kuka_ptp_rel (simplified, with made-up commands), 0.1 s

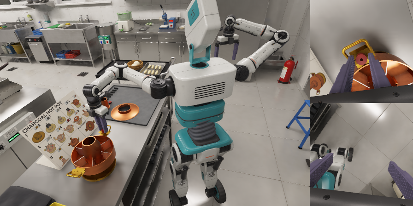R joints -16 115 54 118 -50 106 -131, 299 -309 329, 0 0 -100, 0 -100 0, 128. L joints 98 31 78 118 80 94 162, 55 584 156, 0 0 -100, -75 -66 0, 32. Torso joints 377. Base. Camera -797 431 859, 81 -15 -57, -24 -97 -8

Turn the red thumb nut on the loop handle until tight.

L: GRIP(0.0)
